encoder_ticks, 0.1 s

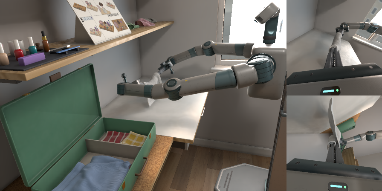R joints 90 25 -123 42 20 69 102, 818 -107 208, 10 97 -22, -84 20 50, 3. L joints 74 21 -59 27 138 -84 119, 824 131 207, 5 -97 -23, -85 -16 50, 3. Torso joints 688. Base. Camera 38 1424 738, 48 -79 -38, -87 -49 -7
3068,2330,643,2524,2278,2834,3206,3,2887,2287,1372,2350,3623,1091,3399,3,688,0,0,2048

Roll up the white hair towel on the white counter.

3068,2331,643,2525,2279,2833,3207,2,2881,2297,1373,2376,3623,1102,3410,1,688,0,0,2048
